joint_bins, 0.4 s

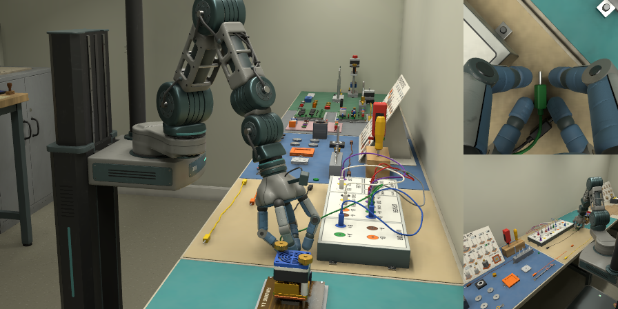R joints 44 -5 25 129 -1 2 140, 496 -367 25, 32 -24 -91, -95 -6 -32, 31, tips 0 -26 157, 25 0 158, 0 24 157, -25 0 158. Torso joints 555. Base. Camera 618 -1551 525, -21 95 -24, 98 22 1

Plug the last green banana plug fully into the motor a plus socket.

128 128 129 128 128 127 128 32 128 135 129 122 128 128 128 123 128 131 128 128 128 128 128 128
